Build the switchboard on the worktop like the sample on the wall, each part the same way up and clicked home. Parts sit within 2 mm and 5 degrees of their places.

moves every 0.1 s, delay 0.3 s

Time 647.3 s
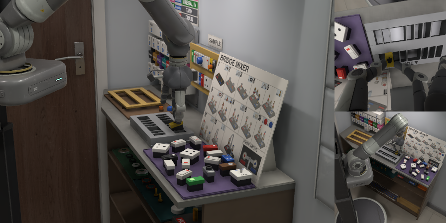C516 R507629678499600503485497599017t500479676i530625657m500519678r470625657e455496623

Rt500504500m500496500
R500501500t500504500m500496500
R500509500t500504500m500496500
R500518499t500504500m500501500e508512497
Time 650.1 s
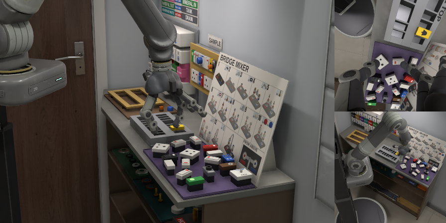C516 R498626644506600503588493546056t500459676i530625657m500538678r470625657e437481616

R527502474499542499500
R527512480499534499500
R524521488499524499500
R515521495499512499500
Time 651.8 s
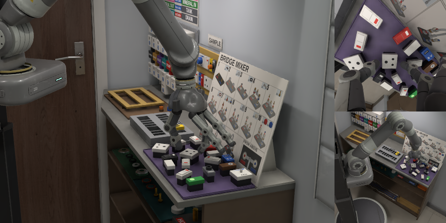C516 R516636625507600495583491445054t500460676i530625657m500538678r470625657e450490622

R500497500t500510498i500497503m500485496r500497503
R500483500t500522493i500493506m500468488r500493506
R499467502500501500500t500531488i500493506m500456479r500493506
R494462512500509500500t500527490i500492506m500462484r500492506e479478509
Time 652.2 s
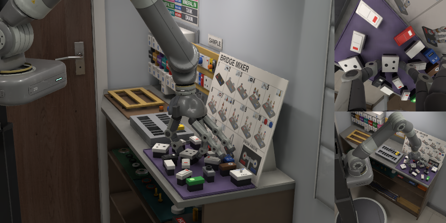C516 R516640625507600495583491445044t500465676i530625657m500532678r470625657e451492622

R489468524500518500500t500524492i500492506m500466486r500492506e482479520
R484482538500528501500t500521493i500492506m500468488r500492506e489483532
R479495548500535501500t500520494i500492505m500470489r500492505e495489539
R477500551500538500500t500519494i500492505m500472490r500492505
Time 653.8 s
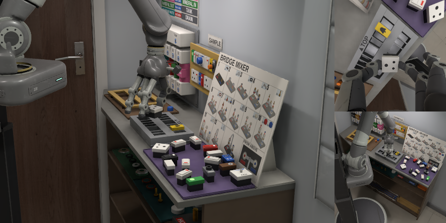C516 R486624690494600493433491426039t500467675i530594676m500529678r470594676e433478669

R491505519500516501500e492505522
R495510512500509500500e495507520
R498512506e499507514
R500511501501501500500e502506509
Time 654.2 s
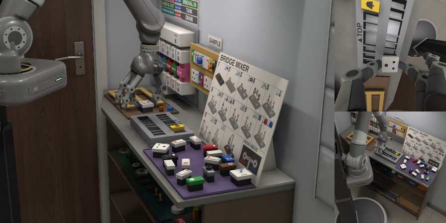C516 R479624704493600496411491455039t500467675i530595676m500529678r470594676e429479678

R500507499
hold
hold
hold
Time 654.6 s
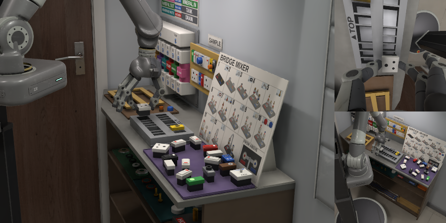C516 R477629709491600497406491466039t500467675i530595676m500529678r470594676e428482685

R500500500
hold
hold
R500503501500500499500
R500507501e498504509
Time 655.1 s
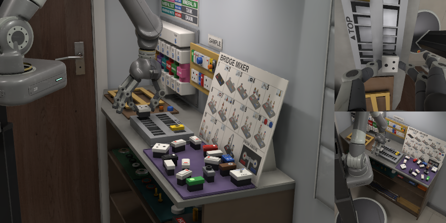C516 R477630709492600497406491466039t500467675i530595676m500529678r470594676e429482685

R500509500499500499500
R500509500
R500509500e501506508
R500508499e501506508
R500505500e500503505
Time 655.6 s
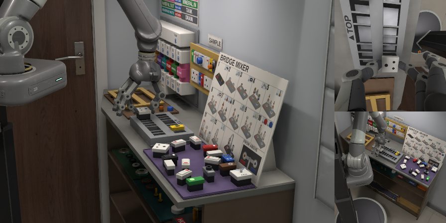C516 R477632709493600497406492466039t500467675i530595676m500529678r470594676e428484688

hold
Rt500516496m500474492
hold
Rt500513497m500480494
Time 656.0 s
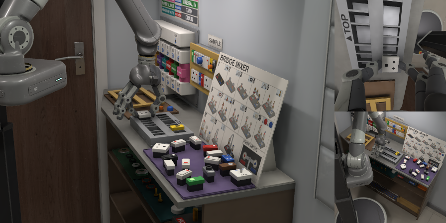C516 R477635709493600497406493467039t500468675i530595676m500530678r470594676e429486691

R499501500t500504499m500493498
R499500500t500499500m500501500e498501504
Rt500498500m500502500e497502506
R500498500t500497500m500502500e495501506
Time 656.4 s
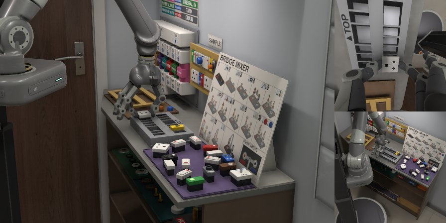C516 R477635709494600497406493467039t500468675i530595676m500530678r470594676e428486691

R500487500500500502500e489497506
R498477499499500504500t500498500i500504498m500502500r500504498e483494506
R486480495498500505500i500512494r500512494e483493505
R475490491498500506500i500517491r500516491e488493501
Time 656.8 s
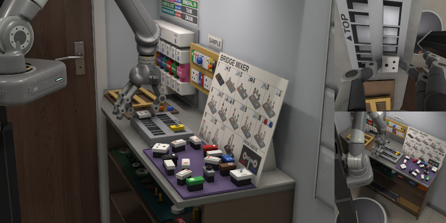C516 R477635709493600497406492467043t500466675i530595676m500533678r470594676e427486693

R478499492499500505500i500516490r500520488
R489505496499500503500t500499501i500516489
R497512499i500513490r500510493
R499518500i500510492r500508494
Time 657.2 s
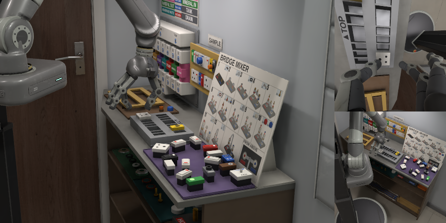C516 R472627707486599495407485467047t500464675i530605671m500534678r470604671e420483694

R499520499r500507495
R497521499
R496521498t500495502
Rt500492504
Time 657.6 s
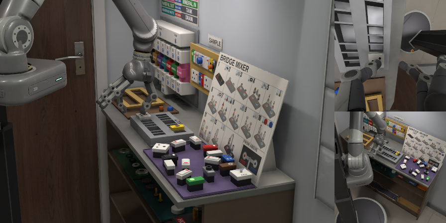C516 R469631706485599494407483467046t500465675i530622659m500535678r470620661e422484696

Rt500489505
Rt500487506
R492516497t500481506m500504500
R491507497t500479507
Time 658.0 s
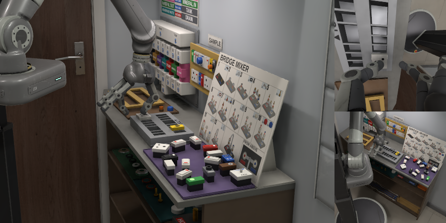C516 R471633706489599496406488467040t500471672i530624657m500535678r470624657e422485696

R491498497t500478506
R494493498t500480505
R500489497t500484503
R506487485t500495500
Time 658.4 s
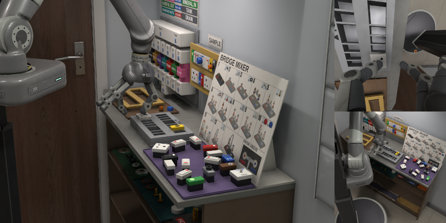C516 R469632706488599496407488467048t500465674i530624657m500537678r470624657e421484695

R510488470500500501500t500508498
R514494457501500499500t500511497
R517499451t500510498
R518500448500500499500
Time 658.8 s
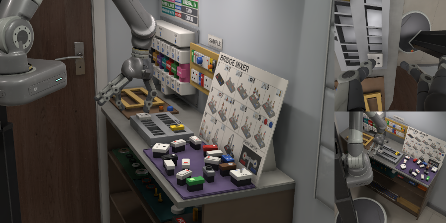C516 R469627703485599494407484467068t500447679i530624657m500538678r470624657e420482693

R518500448500499498500
R518500448500496498500
R517500448500493498500
R518500448500489498500
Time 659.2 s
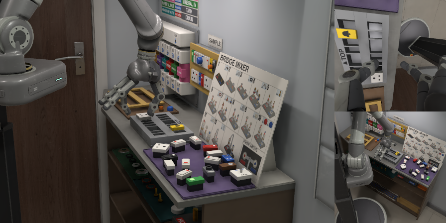C516 R476626683486599495407485466057t500458676i530624657m500538678r470624657e425479684

R518500448501485499500
R518500448501484499500
R518500448500484498500
R518500449500484498500
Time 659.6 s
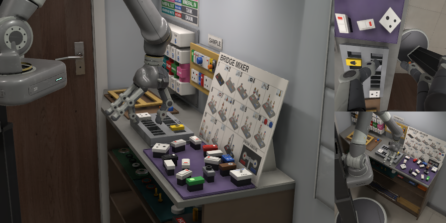C516 R484626660489599495411488456056t500459676i530624657m500538678r470624657e432479674

R517500449501485498500
R517500448501487498500
R518500448501490498500
R518500449501495498500
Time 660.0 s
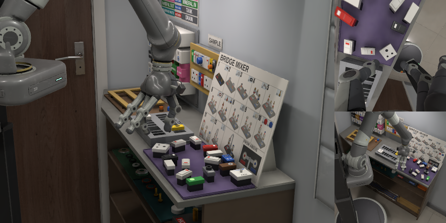C516 R493626637492600494424490435056t500459676i530624657m500538678r470624657e439480662

R518500449501499499500
R518500448501500499500
R517502449501500498500
R516509455501500498500
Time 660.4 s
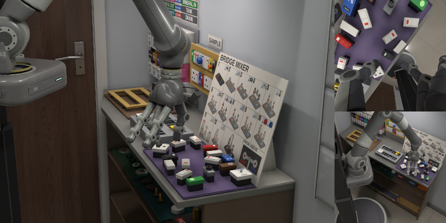C516 R500626617495600495434493425056t500459676i530624657m500538678r470624657e446483648

R513517463
R507520479
R502517494500501499500
R500509501
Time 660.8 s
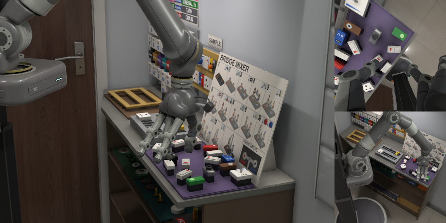C516 R508627593497600497435496424056t500459676i530624657m500538678r470624657e452490635

hold
hold
hold
hold
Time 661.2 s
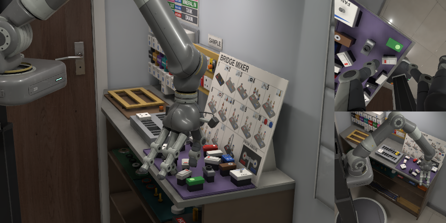C516 R510634587497600498434496425056t500459676i530624657m500538678r470624657e456495631

R500500500
R500501500t500505500m500496500
R500509500t500506500m500495500e502504495
R500516500m500495500
R500513499t500506500m500495500
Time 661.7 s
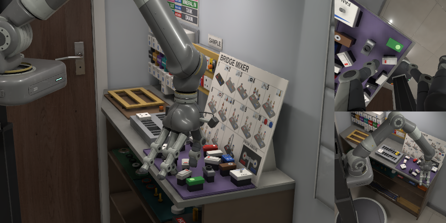C516 R510635587498600497434496425056t500459676i530624657m500538678r470624657e456495631

Rt500504499m500495499
Rt500516495i500496504m500478493r500497502
R500497500t500506498i500499500m500493498r500499500
R500484500t500515496i500496504m500479494r500497502
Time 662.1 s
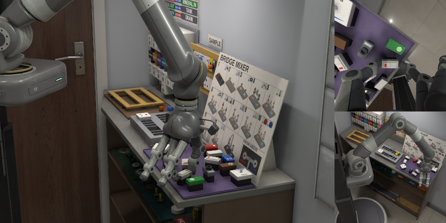C516 R511639587497600497434496425044t500465676i530624657m500532678r470624657e458498629

R500470502t500524492i500493505m500466487r500493506
R499463511t500526491i500492506m500463485
R498466522t500524492i500492506m500465486r500492506
R499480536t500521493i500492505m500468488r500492506
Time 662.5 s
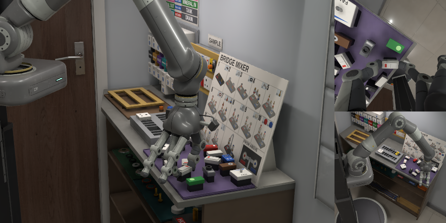C516 R511637587498600497434496425040t500467675i530622659m500531677r470622659e457496630

R498494548t500519494i500492505m500471490r500492505
R498500552t500518495i500492505m500473491r500492505
R498500552500502500500t500517495i500492505m500474492r500492505
R498500552500508500500t500516495i500492505m500475492r500492505
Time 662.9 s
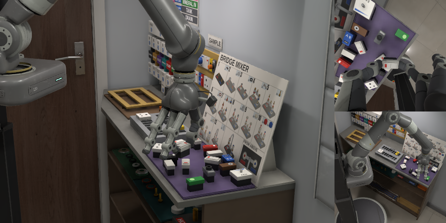C516 R510623596498600497434497425038t500468675i530612666m500530677r470613666e450487637

R498500552500514501500i500491504m500476492r500492504
R498500552500518501500t500515496i500493503
R497500551501519500500i500495502m500477493r500496502
R497500551501519500500r500496502
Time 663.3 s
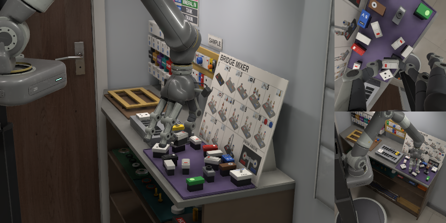C516 R509623622498600497428497431039t500468675i530601673m500530677r470602673e447484650

R498500551500519500500
R498501552500515500500
R498500552500510500500
R498499551500505500500e491502522
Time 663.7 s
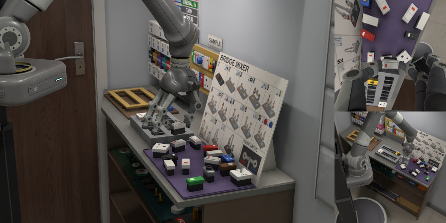C516 R507623642497600499413497451039t500468675i530596676m500530678r470597676e443484663

R498500551
R498503549
R498505544
R499508528
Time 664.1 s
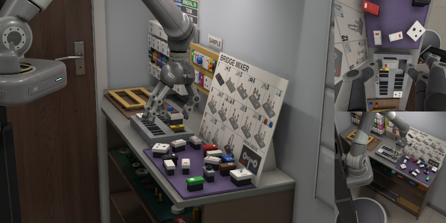C516 R506623668497600498406496467039t500468675i530595676m500530678r470595677e439485676

R499511512
R499511502
R500509500
R500505500
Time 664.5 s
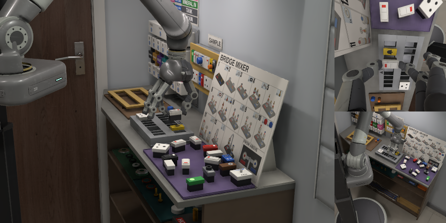C516 R505626684497600498406496466039t500468675i530595676m500530678r470595677e437487684

hold
hold
hold
hold
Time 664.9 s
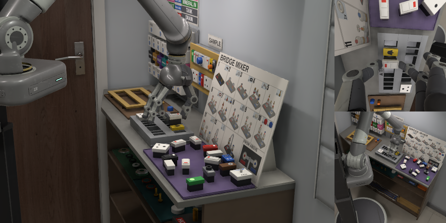C516 R505629684497600499406496466039t500468675i530595676m500530678r470595677e439490685

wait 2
R500504499500501500500
R500508499
R500509500
R500509500
R500510500
R500510500
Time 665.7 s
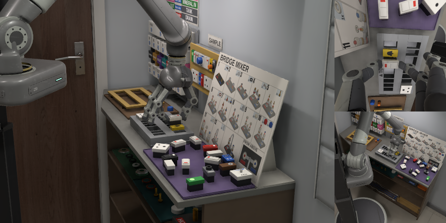C516 R505631684497600499406496467039t500468675i530595676m500530678r470595677e439490685

R500507500
hold
hold
R500501499t500510497m500483495
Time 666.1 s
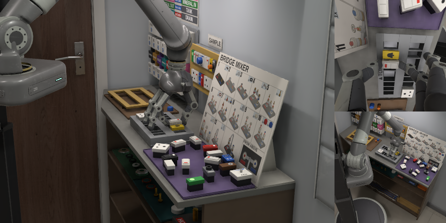C516 R505635684497600499406496467039t500468675i530595676m500530677r470595677e441493686

R500500499t500503499m500494499
Rt500499500m500501500
R500497500500500501500t500498500m500502500
R500486500499500503500t500497500m500503500
R498476499498500504500
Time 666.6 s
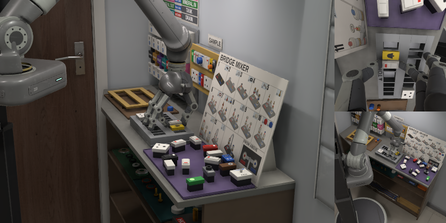C516 R505635684497600499406497467040t500468675i530595676m500531678r470595677e442493686

R486479495498500507500t500498500i500507497m500501500r500507497
R475490492497500509500i500516491r500517491
R479500493498500507500t500499500i500517490r500521487
R488506497499500504500t500499500i500516490r500519487
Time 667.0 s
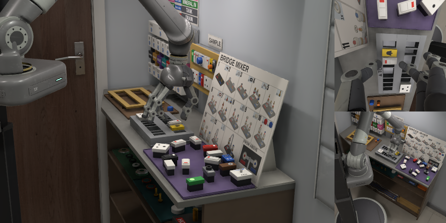C516 R505630684493600497406493467046t500465676i530595676m500534678r470595677e440491686

R496512498i500512491r500512491
R499517499i500510492r500509493
R499520499t500498501i500508494
R497524499t500495502i500504497
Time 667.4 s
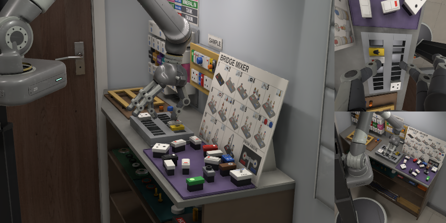C516 R497628681484599495407483467047t500464676i530612666m500534678r470615665e438490686

R496520499t500494503i500502499
Rt500490505
R494518498t500488505
Rt500486506
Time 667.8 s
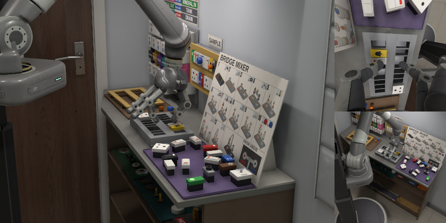C516 R498632681487599496407486467041t500470672i530624658m500534678r470623658e440491687

R493516498t500493505i500500499m500496500r500501499
R492507497t500500503i500499501m500487497r500499500
R491498497t500514498i500496504m500469490r500497503
R493492498t500530489i500492506m500455478r500493506
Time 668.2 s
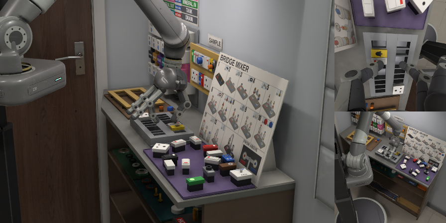C516 R498632681489599496406488467040t500470672i530624658m500534678r470623658e440491686

R499486497499501503500t500497502i500501499m500510504r500502498
R508487488500507500500i500505496m500525509
R516491478500515498500t500484505m500527510
R524496467500521497500
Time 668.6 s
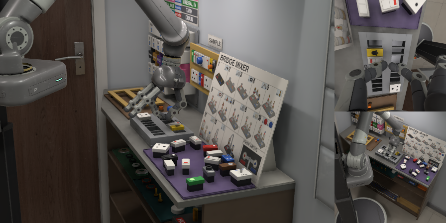C516 R496629680485599495407484467000t500484670i530618662m500502666r470620661e438490686

R528499461501525496500
R530500458500527495500
R530500458499527494500e516507485
R530500459499527494500e515509488
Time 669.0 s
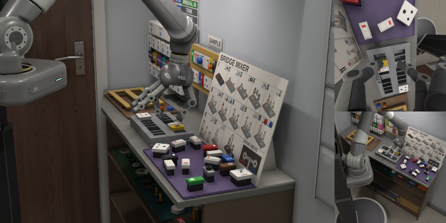C516 R504626670487599499401487491038t500468676i530624658m500529678r470624657e440490683

R529500457499527494500e516518501
R530500458498527494500e516527513
R530500460496527494500e517534519
R530500459496527495500e519541519
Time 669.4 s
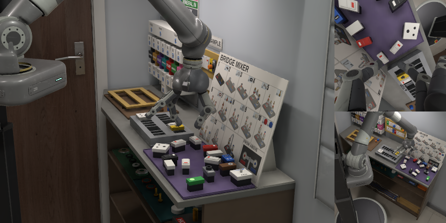C516 R518626651495600502406495533039t500467676i530624658m500530678r470624657e448494677

R530501459496526495500e521547516
R529502460496525496500e521552512
R526503466496522496500e519553508
R517507477497515497500e513544506
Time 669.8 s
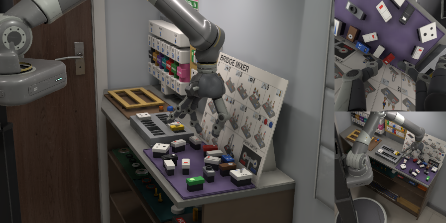C516 R531626633502600497427503569039t500467676i530624658m500530678r470624657e456508683

R508510488498508498500e507530505
R503507495e503517504
Re500506503
hold
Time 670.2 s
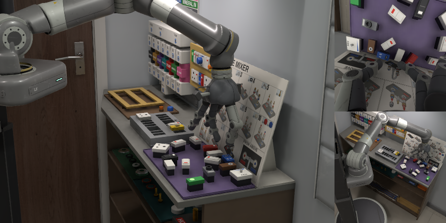C516 R541628621505600492450509586039t500467676i530624658m500530678r470624657e464530687

hold
hold
R500508500
R500516500
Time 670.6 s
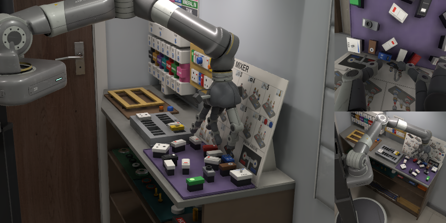C516 R541629620505599491451510586039t500467676i530624658m500530678r470624657e465534688

R500516500
R500510500
R499504500
hold
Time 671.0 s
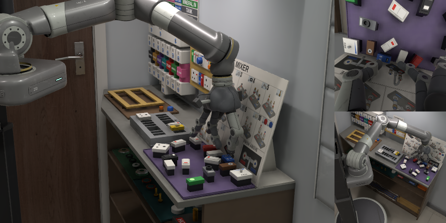C516 R541633620505599491451510586039t500467676i530624658m500530678r470624657e465536688

R496502499
R492502498m500502501
R490502497
R490502497m500503502
